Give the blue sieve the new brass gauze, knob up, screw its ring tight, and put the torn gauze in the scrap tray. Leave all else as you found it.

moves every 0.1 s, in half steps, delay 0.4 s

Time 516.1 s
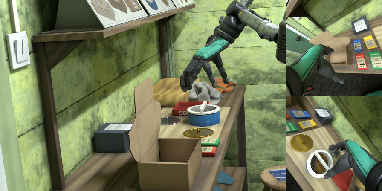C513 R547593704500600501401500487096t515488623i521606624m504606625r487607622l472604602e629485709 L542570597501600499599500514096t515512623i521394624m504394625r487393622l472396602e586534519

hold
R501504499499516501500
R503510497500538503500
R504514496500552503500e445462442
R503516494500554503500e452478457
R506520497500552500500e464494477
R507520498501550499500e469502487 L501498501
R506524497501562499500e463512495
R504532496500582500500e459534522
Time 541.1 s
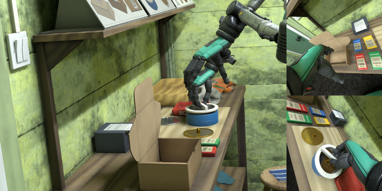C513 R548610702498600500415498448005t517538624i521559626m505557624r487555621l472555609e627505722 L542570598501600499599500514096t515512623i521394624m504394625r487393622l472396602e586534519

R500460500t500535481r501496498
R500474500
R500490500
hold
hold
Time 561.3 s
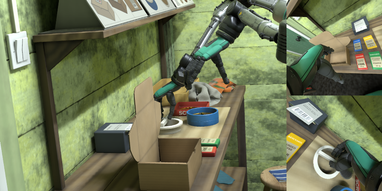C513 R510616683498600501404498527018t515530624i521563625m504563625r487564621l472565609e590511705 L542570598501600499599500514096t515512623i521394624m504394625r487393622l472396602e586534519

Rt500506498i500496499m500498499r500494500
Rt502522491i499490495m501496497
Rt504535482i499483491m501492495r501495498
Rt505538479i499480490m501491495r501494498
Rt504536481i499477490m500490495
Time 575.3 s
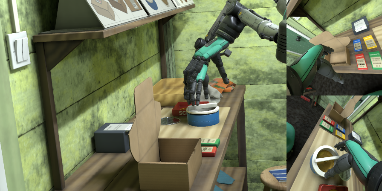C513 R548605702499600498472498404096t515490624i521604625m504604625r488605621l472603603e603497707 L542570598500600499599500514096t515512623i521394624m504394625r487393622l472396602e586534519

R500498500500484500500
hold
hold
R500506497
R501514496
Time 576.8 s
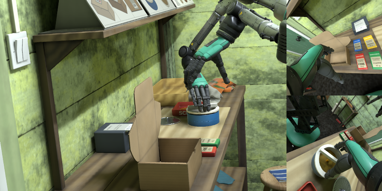C513 R548611701500600498507498400096t515488623i521604625m506603624r488605621l472603603e596505708 L542569597500600500599500514096t515512623i521394624m504394625r487393622l472396602e586534519

R499514501501614499500m497502501e574484527
R500514503501612499500t501504501m497503501
R503514503501600496500
R506514500500584494500e593574559
R504514496498578496500t501505501e569578547
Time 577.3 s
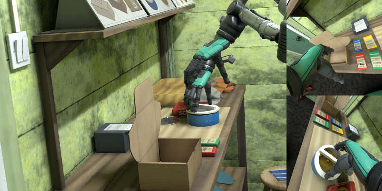C513 R548611701497600498423497436096t514487623i521604625m504603625r488605621l472603603e613497713 L543570597501600500599500514096t515512623i521394624m504394625r487393622l472396602e586534519

R498514496500590497500t502503501e533578535
R498514496500606497500m500499502
R500512497500612497500
R500512497500614497500t505504501m502498501
R500512497500606497500m502497501
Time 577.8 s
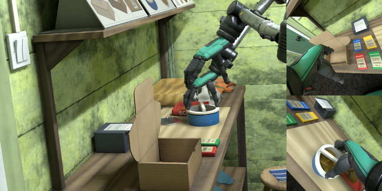C513 R548612701497600500401497512096t513489623i521604625m502607625r488605621l472603603e634511725 L543569597500600500599500514096t515512623i521394624m504394625r487393622l472396602e586534519

R501512496500598497500t506503501m502496501
R501512496500586497500t506503501m502495501
R501514496500574497500t506503501m501494501
R500514497499566499500t506503500m501493500
R500514497499562499500i500499500m501492500
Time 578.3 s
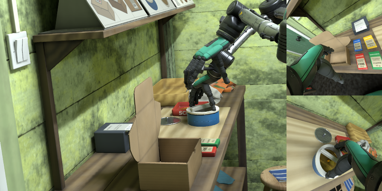C513 R548612702498600502452497587096t513490623i521604625m503608626r488605621l472603603e624535728 L542569597500600499599500514096t515512623i521394624m504394625r487393622l472396602e586534519

R498514496500556497500t505503501m501491501
R498514496500552497500t505503501m501490502e466540478
R498514496500546500500m500488502e470522482
R498514496500542500500m499487502e469504487
R500514497499528499500m498487502e476496491
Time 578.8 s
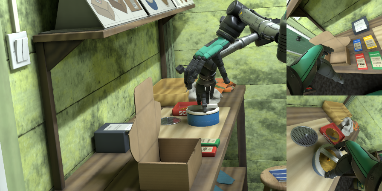C513 R548612701500600502508498600096t515491623i521605624m505609624r488605621l472603603e614551724 L543569597500600499599500514096t515512623i521394624m504394625r487393622l472396602e586534519

R500514500499514499500t510504501i499499500m498487502
Ri499498500m497486502
Rt511504501i499497501m497486502
Ri499495502m496485502
Rt511504501i499494502
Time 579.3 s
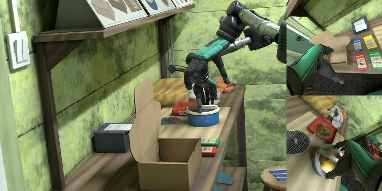C513 R548612701500600502534498594096t512489622i522603625m507608624r488605621l472603603e608552721 L542569597500600500599500514096t515512623i521394624m504394625r487393622l472396602e586534519

Rt512504502i498493502m496484502
Rm496484502
R500514497i499494501m496485501
Rt509507502i499493502m496484501r500498500l500499501
R498512496497500500500t508504500i499497500m496488501r500502500l500502499
R498510496497494500500
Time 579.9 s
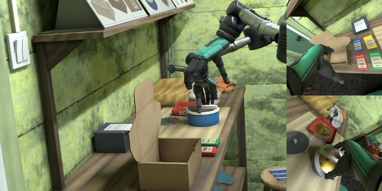C513 R548612702500600503534497594096t515487622i521600626m506605625r488605621l472603603e608552721 L542569597500600500599500514096t515512623i521394624m504394625r487393622l472396602e586534519

R498502496499494499500t508504501i500499500m497490502
R498490496t504504501i501501500
R498476496497500500500i502504499m499493501e497478503
R499462499499498501500t496501500i502508497m500497500e502468507
R507444504499492501500t493498500i501508498m501508499e513456512
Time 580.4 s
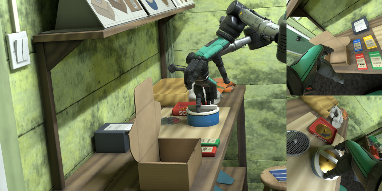C513 R548612702501600503531497595096t521488622i519597627m502603626r487607621l472604602e609551722 L542570597500600499599500514096t515512623i521394624m504394625r487393622l472396602e586534519

R521430509500484500500t493497500i500508498m502511499e527446518
R540422519500472500500t495497500
R560428527500458500500m502505499
R573438534500450500500t498500500e625450528
R574446535500448500500t499500500
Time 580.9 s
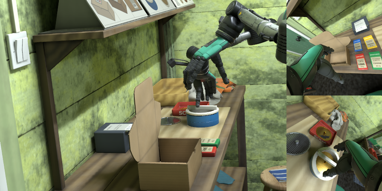C513 R549603702500600502527498596095t519490623i521601626m502599627r487607621l472605602e611542724 L542570597501600499599499514096t515512623i521394624m504394625r487393622l472396602e586534519

R561460528499458499500
R543474519501470499500
R521486509501484499500
hold
hold
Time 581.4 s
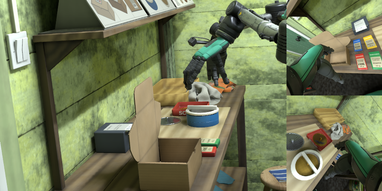C513 R565587709499600502488498599096t515488623i521606624m504606626r487607621l472605602e642530729 L542570598501600500599499514096t515512623i521394624m504394625r487393622l472396602e586534519

hold
R500500500500500500500
hold
hold
hold
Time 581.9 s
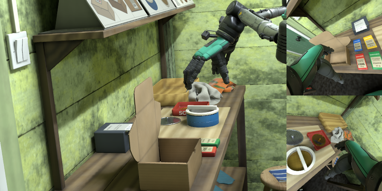C513 R569584711500600502478498597096t515488623i521606624m504606626r487607621l472605602e647528729 L542570597501600499599499514096t515512623i521394624m504394625r487393622l472396602e586534519

hold
hold
hold
hold
hold
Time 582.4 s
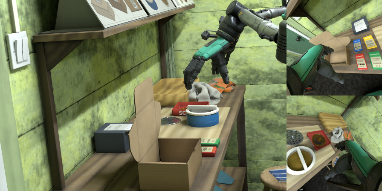C513 R569584711500600502478498597096t515488623i521606624m504606626r487607621l472605602e647528729 L542570597501600499599500514096t515512623i521394624m504394625r487393622l472396602e586534519

hold
hold
hold
hold
hold
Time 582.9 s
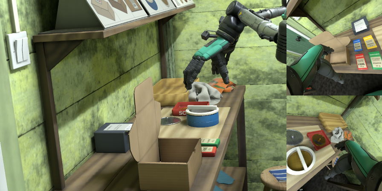C513 R569584711500600502478498597096t515488623i521606624m504606626r487607621l472605602e647528729 L542570598501600499599500514096t515512623i521394624m504394625r487393622l472396602e586534519

done
